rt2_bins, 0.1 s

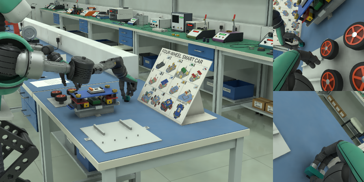R 668 99 25, 0 0 -100, 89 46 0, 17, tips 15 32 123, 24 64 125, 6 63 124, -9 40 62, -21 39 56. L 440 296 66, 30 16 -94, -47 88 -1, 84, tips 15 3 124, 24 -96 125, 6 -96 126, -10 -40 66, -22 -39 59. Base. Camera -136 -1624 583, 43 86 -27, 89 -45 -1

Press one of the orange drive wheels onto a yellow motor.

0 128 128 128 128 128 128 249 128 128 128 128 128 128 128 128 128 128 128 126 128 128 127 128 128 128 128 128 128 33 128 128 128 128 128 128 128 128 128 128 128 128 128 128 128 128 128 128
